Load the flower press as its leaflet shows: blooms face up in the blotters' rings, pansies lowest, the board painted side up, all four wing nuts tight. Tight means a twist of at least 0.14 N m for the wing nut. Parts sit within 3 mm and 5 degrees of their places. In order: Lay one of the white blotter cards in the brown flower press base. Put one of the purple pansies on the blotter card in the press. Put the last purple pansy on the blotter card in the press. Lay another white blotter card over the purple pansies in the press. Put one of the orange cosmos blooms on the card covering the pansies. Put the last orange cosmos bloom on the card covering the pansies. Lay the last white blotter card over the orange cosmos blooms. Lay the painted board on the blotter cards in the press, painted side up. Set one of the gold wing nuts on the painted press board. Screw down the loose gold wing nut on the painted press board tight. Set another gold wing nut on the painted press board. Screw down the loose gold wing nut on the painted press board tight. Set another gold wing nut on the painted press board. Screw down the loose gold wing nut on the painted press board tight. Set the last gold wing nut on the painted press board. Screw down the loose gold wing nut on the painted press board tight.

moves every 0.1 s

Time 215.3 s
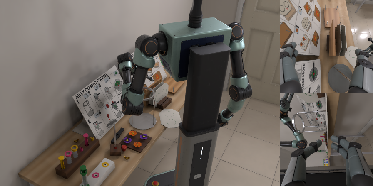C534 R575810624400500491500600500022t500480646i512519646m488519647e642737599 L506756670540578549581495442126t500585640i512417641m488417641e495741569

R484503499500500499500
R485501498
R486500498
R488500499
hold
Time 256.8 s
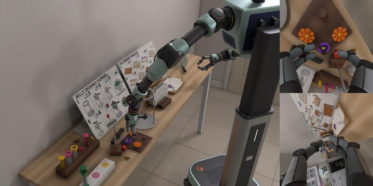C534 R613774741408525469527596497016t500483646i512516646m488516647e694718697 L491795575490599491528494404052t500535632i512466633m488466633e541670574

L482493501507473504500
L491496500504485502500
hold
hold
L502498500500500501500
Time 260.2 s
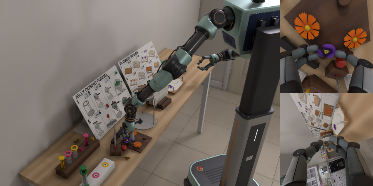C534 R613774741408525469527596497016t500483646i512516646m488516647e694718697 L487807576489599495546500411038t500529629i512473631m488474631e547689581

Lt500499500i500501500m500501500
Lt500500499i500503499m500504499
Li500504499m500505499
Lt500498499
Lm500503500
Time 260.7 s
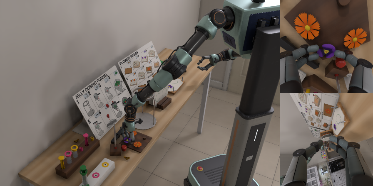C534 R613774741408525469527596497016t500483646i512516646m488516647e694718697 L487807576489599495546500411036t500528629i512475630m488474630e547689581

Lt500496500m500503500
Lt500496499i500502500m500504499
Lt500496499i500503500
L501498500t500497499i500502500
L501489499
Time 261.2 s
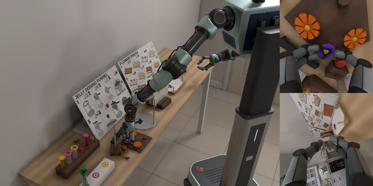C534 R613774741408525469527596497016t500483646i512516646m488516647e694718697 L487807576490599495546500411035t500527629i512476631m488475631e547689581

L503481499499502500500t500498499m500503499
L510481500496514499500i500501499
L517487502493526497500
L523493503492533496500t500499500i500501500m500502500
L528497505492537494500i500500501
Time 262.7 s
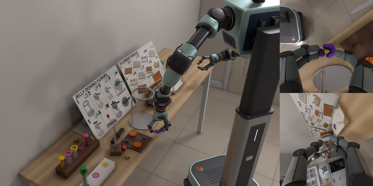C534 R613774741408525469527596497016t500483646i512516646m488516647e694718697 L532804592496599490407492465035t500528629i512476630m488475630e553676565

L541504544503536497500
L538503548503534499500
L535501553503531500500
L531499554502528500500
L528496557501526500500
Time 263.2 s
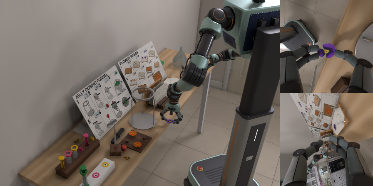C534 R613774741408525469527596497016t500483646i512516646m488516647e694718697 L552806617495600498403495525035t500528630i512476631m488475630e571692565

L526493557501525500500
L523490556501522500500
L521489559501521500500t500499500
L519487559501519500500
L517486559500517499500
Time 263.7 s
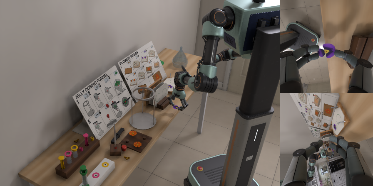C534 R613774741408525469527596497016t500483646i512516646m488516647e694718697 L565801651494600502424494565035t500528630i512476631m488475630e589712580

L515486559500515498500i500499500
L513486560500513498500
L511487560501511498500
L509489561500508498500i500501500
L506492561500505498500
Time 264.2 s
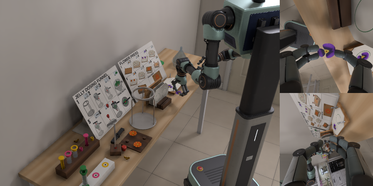C534 R613774741408525469527596497016t500483646i512516646m488516647e694718697 L571794683499600503440497580035t500528630i512475631m488475630e600724608

L504493563500503498500
L501495561500501498500
L499497563499498498500m500501500
L496498562499495500500
L493498562499493501500
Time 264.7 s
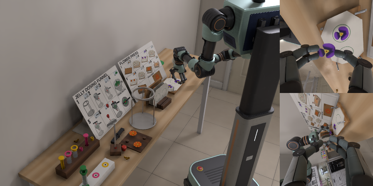C534 R613774741408525469527596497016t500483646i512516646m488516647e694718697 L572793714502600501441500581035t500528630i512476631m488475631e598724642

L492499553499491501500
L492498543500491501500
L495498524500494501500
hold
hold
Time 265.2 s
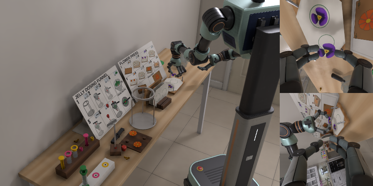C534 R613774741408525469527596497016t500483646i512516646m488516647e694718696 L568792736500600499431501573035t500528630i512476631m488475631e592716662

L501499498
hold
hold
hold
L500499499
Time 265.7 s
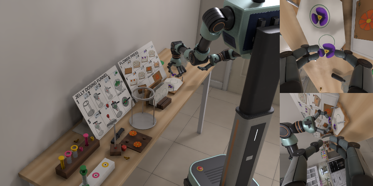C534 R613774741408525469527596497016t500483646i512516646m488516647e694718696 L568792736500600500431500573035t500528630i512476631m488475631e592716661

hold
hold
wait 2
L499500499
hold
hold
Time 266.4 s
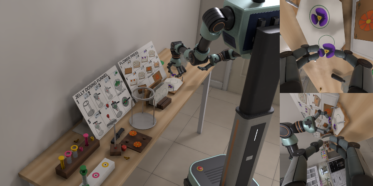C534 R613774741408525469527596497016t500483646i512516646m488516647e694718696 L568793735500600500431500573035t500528630i512476631m488475631e592716661

hold
L500507499
L500516498
L499521498500501500500
L499522499
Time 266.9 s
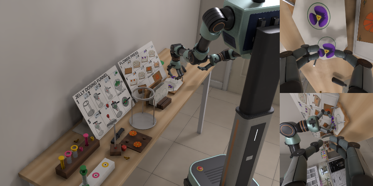C534 R613774741408525469527596497016t500483646i512516646m488516647e694718696 L568799735500600500432500573035t500528630i512476631m488475631e591715663

L499518499501501500500
L499511499
L500505498
hold
hold
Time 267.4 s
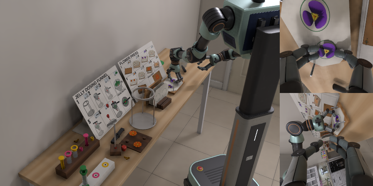C534 R613774741408525469527596497016t500483646i512516646m488516647e694718696 L567805735500600500432500574035t500528630i512476631m488475631e589714665

hold
hold
L501500499
L502501499
L502501499
L501500499
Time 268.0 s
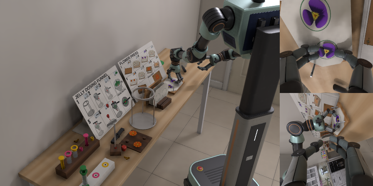C534 R613774741408525469527596497016t500483646i512516646m488516647e694718696 L568805735500600500432500574035t500528630i512476631m488475631e589714665

Lt500499500m500501500
Lt500501500i500499500m500499500
Lt500503500i500497500m500498500
Lt500504500i500496500m500496500
Lt500504500i500494500m500495500
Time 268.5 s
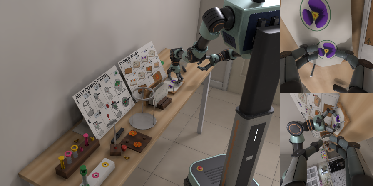C534 R613774741408525469527596497016t500483646i512516646m488516647e694718696 L568805735500600500432500574040t500531630i512473631m488473631e589714665

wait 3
Lm500499500
hold
hold
L500490499
L500480499
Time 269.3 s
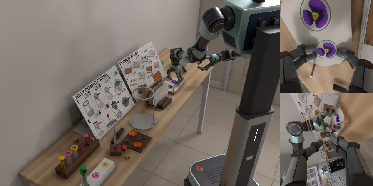C534 R613774741408525469527596497016t500483646i512516646m488516647e694718696 L568804735500600500432500574046t500533630i512469631m488469631e590714665

L501475498
L501476498
L501486499
hold
hold
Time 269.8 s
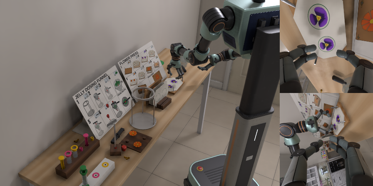C534 R613774741408525469527596497016t500483646i512516646m488516647e694718696 L568796735500600500432500574046t500533630i512469631m488469631e592716661

L500499499
hold
hold
Lt500504505i500495505m500495505
Lt500517514i500482514m500482514
Lt500530516i500467516m500467516
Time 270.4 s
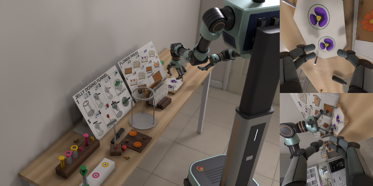C534 R613774741408525469527596497016t500483646i512516646m488516647e694718696 L568796735500600500432500574059t500538636i512462637m488462637e592716661

Lt500535510i500464510m500465510
hold
Lt500513499i500489499m500489499
hold
Lt500502499
L500497497500499500500t500496500i500504500m500504500
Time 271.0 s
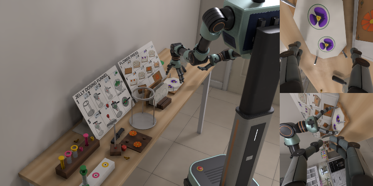C534 R613774741408525469527596497016t500483646i512516646m488516647e694718696 L568796735500600500432500574126t500575646i512426647m488426647e592716661

L495487487500495500500t500488500i500512500m500512500
L489476475499490500500i500512500
L484466465500487499500t500490499i500511499m500510499
L483462460500486498500t500493499i500511499m500511499
L482460456500487498500t500495500i500511500m500511500
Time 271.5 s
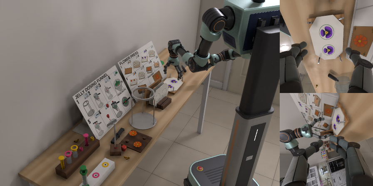C534 R613774741408525469527596497016t500483646i512516646m488516647e694718696 L562783722501600501420501561100t500560646i512443646m488442647e590722647

L483462457500490499500t500495500i500512500m500512500
L483465453499493500500t500494500i500513500m500513500
L483470451499496500500t500492500i500512500m500512500
L481478448499499500500t500491500i500512500m500512500
L479485446499502501500t500491500i500512500m500512500
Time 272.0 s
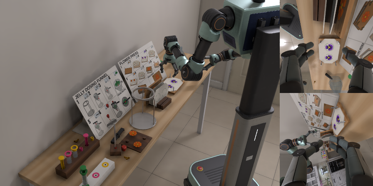C534 R613774741408525469527596497016t500483646i512516646m488516647e694718697 L552766698501600501414500552072t500550646i512461647m488460647e576722622

L481495450499505501500t500491500i500512500m500512500
L485501459500506501500t500491500i500512500m500512500
L492502477500504500500t500490500i500512500m500512500
L498500492t500488500i500512500m500512500
Lt500488500i500511500m500511500
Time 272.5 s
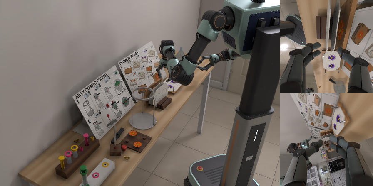C534 R613774741408525469527596497016t500483646i512516646m488516647e694718697 L546766681500600500418500557040t500535646i512478647m488478647e561713603

Lt500488500i500505500m500505500
Lt500487500i500504500m500504500
Lt500488500
Lt500497499i500504499m500504499
Lt500497500i500501500m500501500
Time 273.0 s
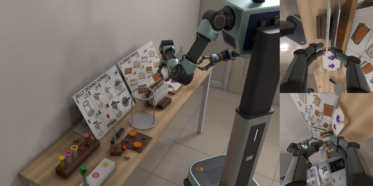C534 R613774741408525469527596497016t500483646i512516646m488516647e694718697 L546766681500600500418500557016t500519646i512485647m488485647e561713603

Lt500497499i500502499m500502499
Lt500493498i500503499m500503499
Lt500499500i500501500m500501500
Lt500500501i500498501m500499501
Lt500501501m500498501
hold
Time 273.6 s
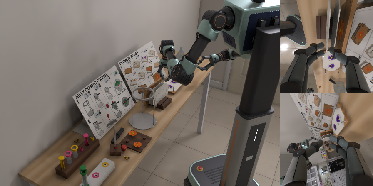C534 R613774741408525469527596497016t500483646i512516646m488516647e694718697 L546766681500600500418500557012t500516645i512486647m488486647e561713603

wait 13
L502498499
hold
hold
hold
L500508501500501500500
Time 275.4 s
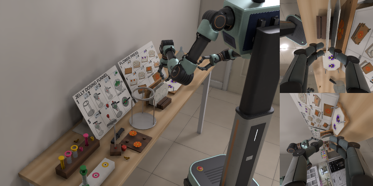C534 R613774741408525469527596497016t500483646i512516646m488516647e694718697 L546766681500600500418500557012t500516645i512486647m488486647e561713603

L499516502
L499520502
L499521501
L500518500
L501514499
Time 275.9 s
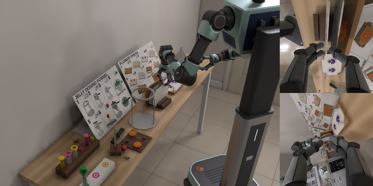C534 R613774741408525469527596497016t500483646i512516646m488516647e694718697 L545776682500600500419500558012t500516645i512486647m488486647e566716605

L501508499
hold
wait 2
Lt500501501
Lt500502501
Lt500496500i500505500m500505500
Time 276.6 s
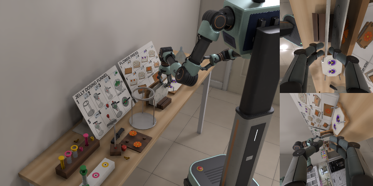C534 R613774741408525469527596497016t500483646i512516646m488516647e694718697 L545778682500600500419500558011t500514645i512486647m488486647e568717605

Lt500495500
Lt500495500i500506500m500505500
Lt500495500i500506500m500505500
Lt500495500i500506500m500505500
Lt500496498i500503498m500503498
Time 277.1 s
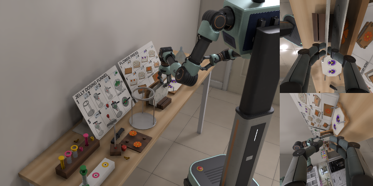C534 R613774741408525469527596497016t500483646i512516646m488516647e694718697 L545778682500600500419500558000t500509646i512492648m488492647e567717605

Lt500488493i500509495m500509495
Lt500481489i500515492m500514492
Lt500480488i500516492m500516492
Lt500480489i500516492
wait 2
R501491505508496498500t500505500i500496500m500495500 L501489499
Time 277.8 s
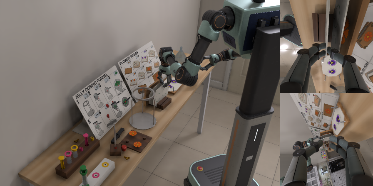C534 R613774741409526468527596498016t500483646i512516646m488516647e694718697 L545778682500600500419500558000t500507644i512493646m488493646e567717605

R502483510516492497500 L501478499
R502476514521489496500t500505500i500496500m500494500 L504471501
R503472516522487495500t500505500i500496500m500494500 L508469503
R503468517522486494500t500505500i500496500m500494500 L518468508503496496500
R503467517522486492500t500505500i500495500m500494500 L528469515507492491500
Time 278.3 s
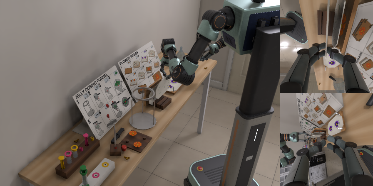C534 R614761749420547463532585541000t500492646i512510646m488507647e692717699 L550763685504600503416501555000t500507644i512493646m488493646e563715605

R503466516520486491500t500504500i500495500 L534472523509488489500
R503466516518485491500i500495500 L536474530510485488500
R504467515515487491500t500503498i500498499m500497498 L536475537510482486500
R504473512511490491500t500509496i500495498m500493497 L533476540509480486500
R503483507506494494500t500515492i500490495m500488494 L532476541509479485500
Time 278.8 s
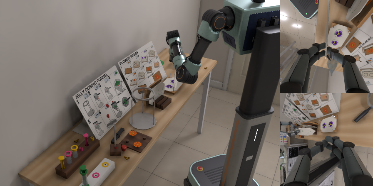C534 R616747757436568464532566568000t500495645i512505646m488504646e685712705 L567751701521595522406513531000t500507644i512493646m488493646e569719614

Rt500511495i500492497m500491496 L530477540508480485500
Rt500503499i500499500m500497499 L527478536507482485500
Rt500501500i500501500m500499499 L523482529506485487500
Rt500500499i500501500m500499500 L514489517503491492500
Rt500500499 L505495505501497497500
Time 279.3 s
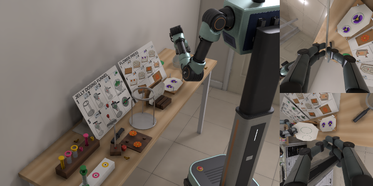C534 R616745757438570463532564570000t500496645i512506646m488504647e684711706 L580741719533586540406533506000t500507644i512493646m488493646e579723625

R500499499t500501499m500498499
Ri500499500
Rt500503500m500497499 L500500499
hold
Rt500497501i500504501m500503501
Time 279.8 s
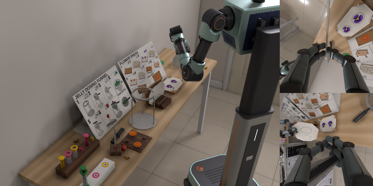C534 R616745757438570463532564570000t500496645i512506646m488504647e684711706 L579741719533586540406534506000t500507644i512493646m488493646e579723625

Rt500473507i500525506m500524506
Rt500435501i500557502m500561502
Rt500418487i500576491m500583488
Rt500433478i500573476m500573477
Rt500464482i500541483m500543479
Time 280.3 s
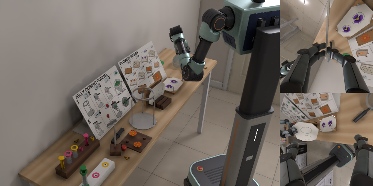C534 R616745757438570463532564570126t500417640i512580644m488582643e684711706 L579741719533586540406533506000t500507644i512493646m488493646e579723625

Rt500482487i500521487m500521486
Rt500491492i500509493
hold
Rt500496496
Rt500499499 B500500503
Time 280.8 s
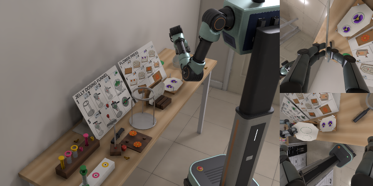C534 R616745757438570463532564570126t500398626i512602629m488603629e684711706 L579741719533586540406533506000t500507644i512493646m488493646e579723625

B499501511
B498502522
B498503534
B497504546
B496505555
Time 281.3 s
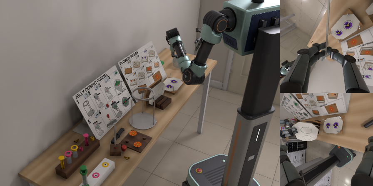C534 R601745750443570456523565573126t500398626i512602629m488603629e676711707 L569741707528586543406533495000t500507644i512493646m488493646e579723616

B495506565
B495506570
B494507576
B494507578
Lt500481490i500517492 B494507580
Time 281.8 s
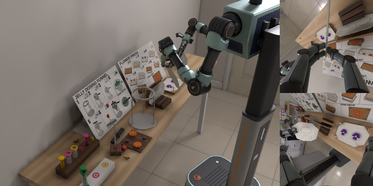C534 R568745725457570443503564576126t500398626i512602629m488603629e654711704 L549741676515586549411534470000t500507644i512493646m488493646e583723591

B494507579
B494507577
B495506572
B496505564
B496505556
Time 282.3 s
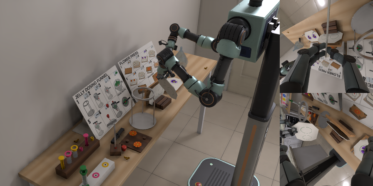C534 R545745694473570434483564575126t500398626i512602629m488603629e632711696 L539741641502585552422534448000t500507644i512493646m488493646e594723568

B496505548
B497503536
B498502525
B499501512
hold
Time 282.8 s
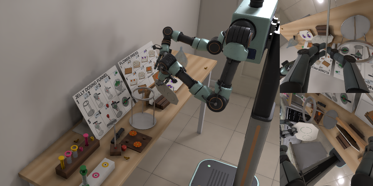C534 R538745681480570431476564573126t500398626i512602629m488603629e623711690 L538741627497585552427534440000t500507644i512493646m488493646e601723559

hold
hold
hold
hold
R497493506503500495500t500502501i500498501m500498501 L494499514505491496500
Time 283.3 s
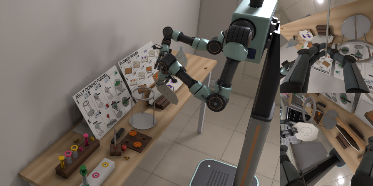C534 R538745681480570431476564573126t500398626i512602629m488603629e623711690 L538741628497585552428534440000t500507644i512493646m488493646e601723559

R493487514506501491500t500510509i500489507m500488507 L485498530510482491500
R491484519507502489500t500512510i500487508m500487508 L478498544513476486500
R493488518506502489500t500512510i500487508m500489506 L475498550514474484500
R496491511504501493500t500507505i500489507m500490506 L475498553516473482500
Rt500506504i500494504 L479497551516475481500
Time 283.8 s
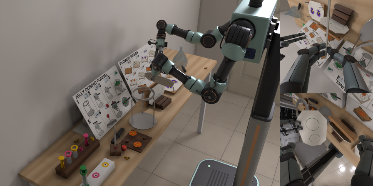C534 R534740689491579439488560579126t500412637i512586639m488586639e614702695 L525740653492571569473565429000t500507644i512493646m488493646e598724577

Rt500505503i500496503 L487495548515481486500
Ri500499500m500499500 L495493542512488492500
Rt500508504i500495502m500496502 L500495527507494497500
R501499500t500501500i500499500m500500501
Rt500504502i500496502m500496502
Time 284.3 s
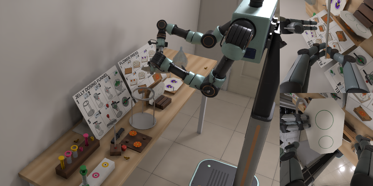C534 R535740689491579439488560579126t500418641i512581641m488583641e614702694 L522738668488562577491577437000t500507644i512493646m488493646e599722589

Rt500508504i500493504m500493504
Rt500498499i500502500m500501500
Rt500499499i500502499m500500501
Rt500493497i500505498m500504498
hold
